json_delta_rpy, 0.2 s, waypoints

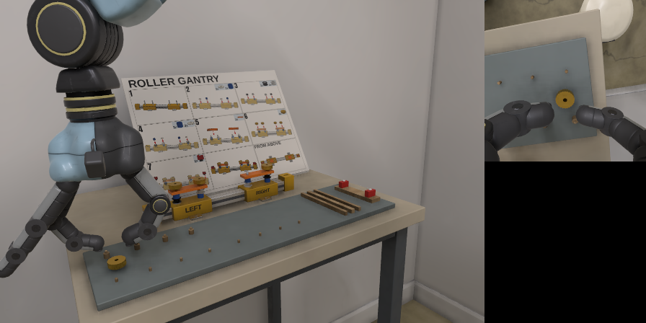R 880 -139 46, -1 0 -100, 89 45 -1, 23, tips 0 -24 158, 30 123 159, 0 22 160, -30 122 159. Camera 618 261 272, 18 -95 -26, -98 -17 -5

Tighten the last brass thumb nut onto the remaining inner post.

{"arm": {"position": {"x": 0.2, "y": 1.7, "z": -2.9}, "rotation": {"roll": 0.2, "pitch": -0.3, "yaw": 0.1}, "thumb": {"thumb_x": 0.0, "thumb_y": -0.7, "thumb_z": -0.1}, "index": {"index_x": 0.0, "index_y": 3.4, "index_z": -3.3}, "middle": {"middle_x": 0.0, "middle_y": 0.0, "middle_z": -0.1}, "ring": {"ring_x": 0.0, "ring_y": 2.4, "ring_z": -2.4}}}
